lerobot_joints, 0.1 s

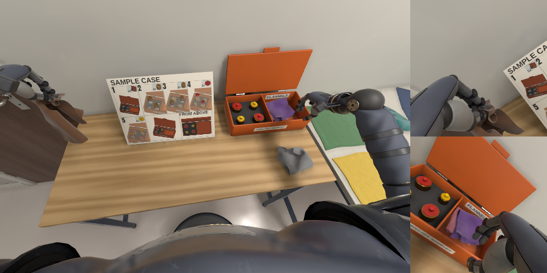R joints -8 51 17 110 51 -66 5, 483 -460 1025, 9 0 -100, 100 0 9, 30, tips 15 24 124, 24 69 125, 6 69 125, -10 40 66, -21 39 59. L joints 17 87 -8 124 60 -57 43, 508 379 1204, 26 0 -97, -97 0 -26, 0, tips 15 -42 124, 25 -52 126, 6 -54 125, -10 -43 56, -22 -42 51. Torso joints 829. Base. Head -8 58. Camera 118 -10 1526, 52 -7 -85, -14 -99 0
{"right_j1.pos": -7.8, "right_j2.pos": 51.2, "right_j3.pos": 17.3, "right_j4.pos": 109.6, "right_j5.pos": 50.8, "right_j6.pos": -65.5, "right_j7.pos": 5.4, "right_grip.pos": 32, "right_thumb_x.pos": 15.0, "right_thumb_y.pos": 24.0, "right_thumb_z.pos": 124.0, "right_index_x.pos": 23.8, "right_index_y.pos": 69.4, "right_index_z.pos": 125.3, "right_middle_x.pos": 6.1, "right_middle_y.pos": 69.5, "right_middle_z.pos": 125.4, "right_ring_x.pos": -9.9, "right_ring_y.pos": 39.8, "right_ring_z.pos": 66.0, "right_little_x.pos": -21.5, "right_little_y.pos": 39.3, "right_little_z.pos": 59.3, "left_j1.pos": 16.5, "left_j2.pos": 87.4, "left_j3.pos": -7.8, "left_j4.pos": 124.4, "left_j5.pos": 60.0, "left_j6.pos": -56.8, "left_j7.pos": 42.8, "left_grip.pos": 0, "left_thumb_x.pos": 14.7, "left_thumb_y.pos": -42.0, "left_thumb_z.pos": 124.4, "left_index_x.pos": 24.9, "left_index_y.pos": -52.3, "left_index_z.pos": 126.1, "left_middle_x.pos": 5.8, "left_middle_y.pos": -54.0, "left_middle_z.pos": 124.9, "left_ring_x.pos": -10.1, "left_ring_y.pos": -43.2, "left_ring_z.pos": 55.9, "left_little_x.pos": -21.9, "left_little_y.pos": -42.1, "left_little_z.pos": 51.1, "t1.pos": 829.1, "forward.pos": 0.0, "left.pos": 0.0, "turn_left.pos": 0.0, "pan.pos": -7.9, "tilt.pos": 58.1}

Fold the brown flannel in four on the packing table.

{"right_j1.pos": -7.9, "right_j2.pos": 51.2, "right_j3.pos": 17.4, "right_j4.pos": 109.6, "right_j5.pos": 50.8, "right_j6.pos": -65.5, "right_j7.pos": 5.3, "right_grip.pos": 32, "right_thumb_x.pos": 14.9, "right_thumb_y.pos": 24.1, "right_thumb_z.pos": 124.0, "right_index_x.pos": 23.8, "right_index_y.pos": 69.3, "right_index_z.pos": 125.2, "right_middle_x.pos": 6.1, "right_middle_y.pos": 70.0, "right_middle_z.pos": 125.1, "right_ring_x.pos": -9.9, "right_ring_y.pos": 40.2, "right_ring_z.pos": 65.8, "right_little_x.pos": -21.1, "right_little_y.pos": 38.9, "right_little_z.pos": 58.8, "left_j1.pos": 16.3, "left_j2.pos": 87.6, "left_j3.pos": -7.9, "left_j4.pos": 124.5, "left_j5.pos": 59.9, "left_j6.pos": -56.6, "left_j7.pos": 43.0, "left_grip.pos": 0, "left_thumb_x.pos": 21.4, "left_thumb_y.pos": -84.0, "left_thumb_z.pos": 98.8, "left_index_x.pos": 17.3, "left_index_y.pos": -29.7, "left_index_z.pos": 114.5, "left_middle_x.pos": 4.6, "left_middle_y.pos": -35.0, "left_middle_z.pos": 113.3, "left_ring_x.pos": -10.1, "left_ring_y.pos": -43.7, "left_ring_z.pos": 55.4, "left_little_x.pos": -21.3, "left_little_y.pos": -41.6, "left_little_z.pos": 51.5, "t1.pos": 829.2, "forward.pos": 0.2, "left.pos": 0.0, "turn_left.pos": 0.0, "pan.pos": -7.9, "tilt.pos": 58.0}
